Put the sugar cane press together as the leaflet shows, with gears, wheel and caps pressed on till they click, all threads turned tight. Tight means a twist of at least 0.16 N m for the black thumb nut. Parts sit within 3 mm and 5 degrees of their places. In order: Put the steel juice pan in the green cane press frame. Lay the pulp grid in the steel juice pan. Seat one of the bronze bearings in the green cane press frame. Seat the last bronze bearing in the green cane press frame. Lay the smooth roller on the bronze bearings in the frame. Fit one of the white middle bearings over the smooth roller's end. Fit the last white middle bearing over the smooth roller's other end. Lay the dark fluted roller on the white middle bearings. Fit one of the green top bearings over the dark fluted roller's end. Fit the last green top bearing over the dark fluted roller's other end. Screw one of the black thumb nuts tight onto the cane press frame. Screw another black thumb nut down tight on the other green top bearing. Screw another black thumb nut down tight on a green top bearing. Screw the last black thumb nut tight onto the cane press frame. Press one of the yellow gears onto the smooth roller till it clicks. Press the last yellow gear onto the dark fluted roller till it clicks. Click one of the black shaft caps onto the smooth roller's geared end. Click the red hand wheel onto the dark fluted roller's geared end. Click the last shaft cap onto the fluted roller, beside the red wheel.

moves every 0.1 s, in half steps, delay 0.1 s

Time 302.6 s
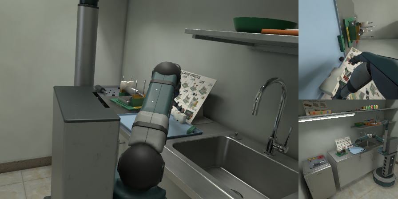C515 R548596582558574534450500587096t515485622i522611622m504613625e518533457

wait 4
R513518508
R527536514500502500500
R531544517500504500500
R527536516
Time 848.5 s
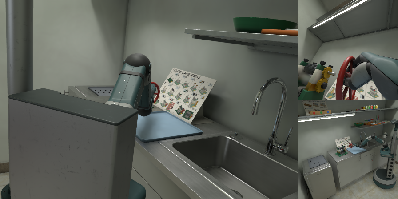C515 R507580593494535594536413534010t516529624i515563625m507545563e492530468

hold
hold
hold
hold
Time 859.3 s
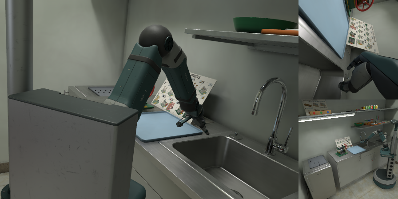C515 R578600518567574508498491600029t515517624i515577625m507544574e504506432

R514510462485498497500
R509506478491498498500
hold
hold
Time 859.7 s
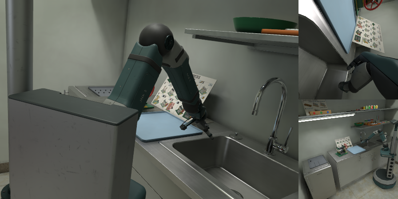C515 R580602511568573502497500600029t515517624i515577625m507544574e504505429

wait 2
B500500502
B499500508
B498500517
B496500527
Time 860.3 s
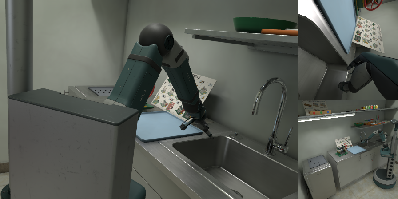C515 R580602512568573503496500600029t515517624i515577625m507544574e504505429

R498500500 B495500536
B494500545
B493500553
R500498502 B492500560
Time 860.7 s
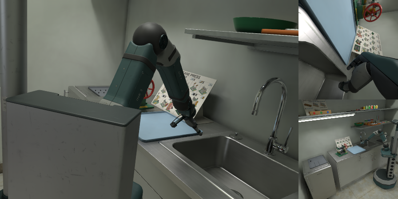C515 R565602520568573510486500599029t515517624i515577625m507544574e499505430

R498498500 B492499565
R498500500 B491499571
B490499576
B489499579
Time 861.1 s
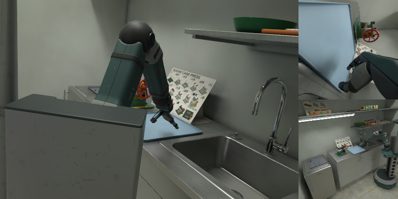C515 R537602532564573522467500594029t515517624i515577625m507544574e489505431

B489499581
B489499582
B489499583
B489499582
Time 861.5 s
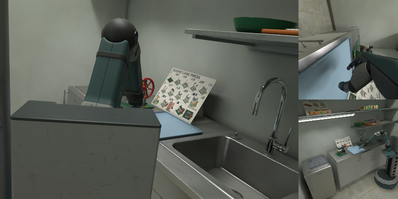C515 R500602538557573537445500584029t515517624i515577625m507544574e477505428

B490499579
B490499575
B491499571
B491499566
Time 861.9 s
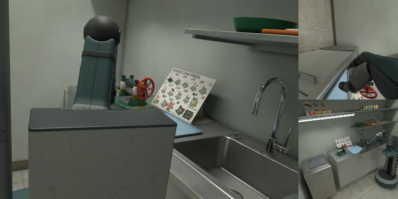C515 R462602535547573550427500569029t515517624i515577625m507544574e466505423

B492499559
B493499552
R500500500 B494499544
B495499536
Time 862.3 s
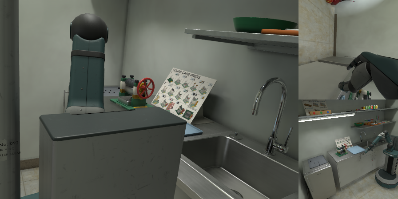C515 R434602527537573557416500554029t515517624i515577625m507544574e459505418

R501500501 B497500527
B498500518
R501500501
hold
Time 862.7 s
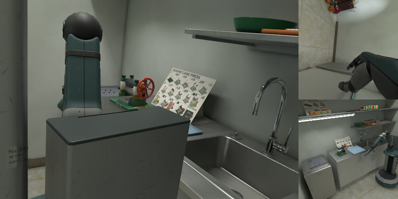C515 R422602522532573560412500547029t515517624i515577625m507544574e455505415

hold
hold
hold
hold
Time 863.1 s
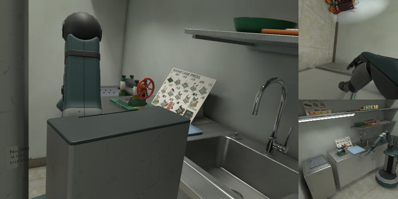C515 R422602522532573560412500547029t515517624i515577625m507544574e455505415

B501500500
B505500499
B509500499
B513500499
B517500498
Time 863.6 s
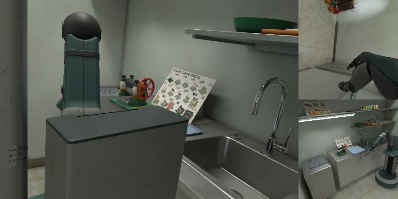C515 R421601523532573560412500547029t515517624i515577625m507544574e454505416

B521500497
B525500497
B528500497
B532500496
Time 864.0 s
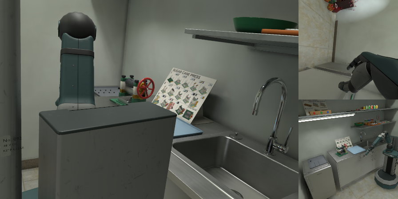C515 R417602530533573560412500548029t515517624i515577625m507544574e449505423

B536500495
B540500495
B543500494
B546500493
